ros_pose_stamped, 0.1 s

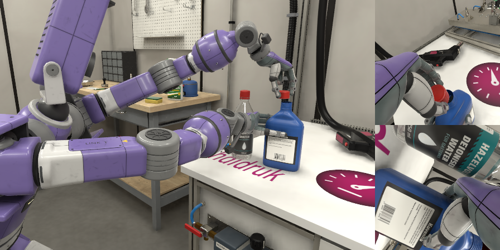R 749 248 126, 98 -6 -18, 6 100 0, 59, tips 15 7 125, 21 82 125, 4 80 125, -13 80 121. L 752 247 252, 16 -18 -97, -88 -46 -6, 31, tips 16 -22 124, 24 -67 125, 6 -70 125, -11 -43 56. Camera 465 -666 393, -2 96 -26, 100 2 0
right_pose: {position: {x: 0.7487, y: 0.2477, z: 0.1261}, orientation: {x: 0.024, y: 0.767, z: -0.021, w: 0.640}}
right_gripper: {position: 0.0594}
right_thumb: {thumb_x: 0.0148, thumb_y: 0.0068, thumb_z: 0.1247}
right_index: {index_x: 0.0205, index_y: 0.0820, index_z: 0.1252}
right_middle: {middle_x: 0.0040, middle_y: 0.0804, middle_z: 0.1253}
right_ring: {ring_x: -0.0128, ring_y: 0.0800, ring_z: 0.1211}
left_pose: {position: {x: 0.7524, y: 0.2475, z: 0.2520}, orientation: {x: 0.847, y: -0.516, z: 0.118, w: 0.037}}
left_gripper: {position: 0.0313}
left_thumb: {thumb_x: 0.0157, thumb_y: -0.0223, thumb_z: 0.1241}
left_index: {index_x: 0.0236, index_y: -0.0675, index_z: 0.1249}
left_middle: {middle_x: 0.0064, middle_y: -0.0697, middle_z: 0.1250}
left_ring: {ring_x: -0.0108, ring_y: -0.0428, ring_z: 0.0557}

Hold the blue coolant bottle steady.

right_pose: {position: {x: 0.7487, y: 0.2475, z: 0.1263}, orientation: {x: 0.025, y: 0.767, z: -0.021, w: 0.641}}
right_gripper: {position: 0.0446}
right_thumb: {thumb_x: 0.0159, thumb_y: 0.0336, thumb_z: 0.1217}
right_index: {index_x: 0.0202, index_y: 0.0713, index_z: 0.1244}
right_middle: {middle_x: 0.0043, middle_y: 0.0707, middle_z: 0.1230}
right_ring: {ring_x: -0.0125, ring_y: 0.0758, ring_z: 0.1206}
left_pose: {position: {x: 0.7620, y: 0.2393, z: 0.2429}, orientation: {x: 0.851, y: -0.514, z: 0.107, w: 0.028}}
left_gripper: {position: 0.0160}
left_thumb: {thumb_x: 0.0167, thumb_y: -0.0453, thumb_z: 0.1181}
left_index: {index_x: 0.0226, index_y: -0.0575, index_z: 0.1230}
left_middle: {middle_x: 0.0054, middle_y: -0.0567, middle_z: 0.1210}
left_ring: {ring_x: -0.0108, ring_y: -0.0428, ring_z: 0.0556}
